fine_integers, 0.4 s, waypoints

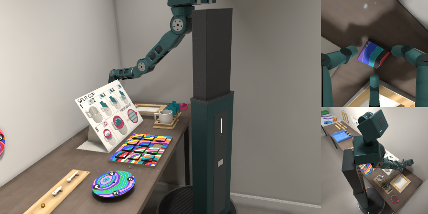R 525 201 32, -1 0 -100, 58 -81 0, 70, tips 0 -43 152, 38 22 153, -37 21 152. Base. Camera -887 1048 602, 71 -63 -33, -68 -73 -6
52469,20075,3199,29892,9641,-161,6956,0,-4306,15215,3754,2167,15261,-3709,2141,15208,0,0,0

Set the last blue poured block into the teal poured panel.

52469,20075,1999,29891,9649,-148,5393,0,-3280,15219,2781,1639,15232,-2847,1648,15212,1,0,-1
